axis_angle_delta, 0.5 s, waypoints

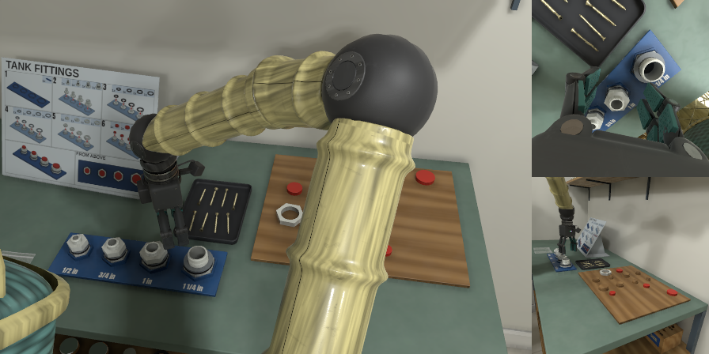R 624 37 98, 0 0 -100, -91 -42 0, 73. Base. Camera -39 -262 869, 73 11 -67, 14 -99 -1

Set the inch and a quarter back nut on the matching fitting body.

position: 9.9 -15.5 -1.6; rotation: -0.01 0.00 1.00 24.3
base: 0.0 0.0 0.0
